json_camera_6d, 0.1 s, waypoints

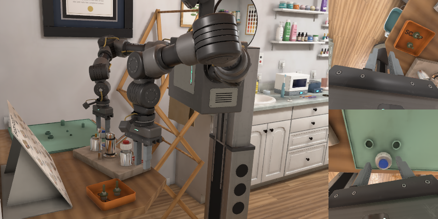R -302 101 1612, -3 97 24, -71 -19 68, 62. L -65 157 965, -3 97 24, -71 -19 68, 28. Base. Camera 550, 3 -97 -24
{"right": {"position": [-0.302, 0.101, 1.612], "rotation": [-0.706, 0.149, -0.693, -0.708, -0.194, 0.679], "gripper": 0.062}, "left": {"position": [-0.065, 0.157, 0.965], "rotation": [-0.706, 0.150, -0.692, -0.707, -0.194, 0.680], "gripper": 0.028}, "base": [0.000, 0.000, 0.000]}

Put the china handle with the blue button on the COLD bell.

{"right": {"position": [-0.303, 0.123, 1.619], "rotation": [-0.706, 0.151, -0.692, -0.708, -0.199, 0.678], "gripper": 0.062}, "left": {"position": [-0.065, 0.157, 0.965], "rotation": [-0.710, 0.149, -0.688, -0.703, -0.193, 0.684], "gripper": 0.028}, "base": [0.000, 0.000, 0.001]}
